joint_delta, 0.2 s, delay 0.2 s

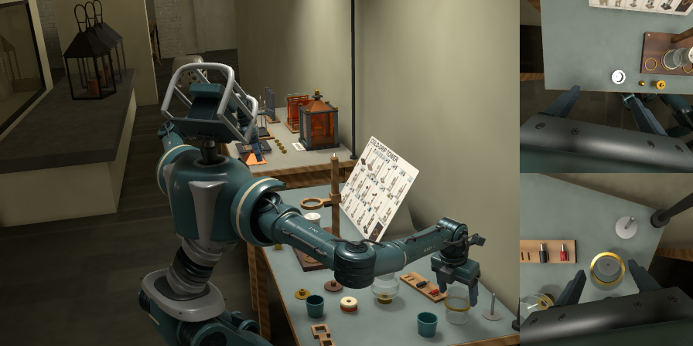R joints 114 96 -117 93 89 -72 -5, 391 -569 75, 26 2 -97, 4 -100 0, 76. L joints 106 69 -76 116 105 -99 13, 400 277 269, 20 -15 -97, -61 -79 0, 92. Torso joints 253. Base. Camera -712 -1252 897, 55 76 -35, 79 -61 -7

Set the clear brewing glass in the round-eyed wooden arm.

R499499499499500501500460 B500500500
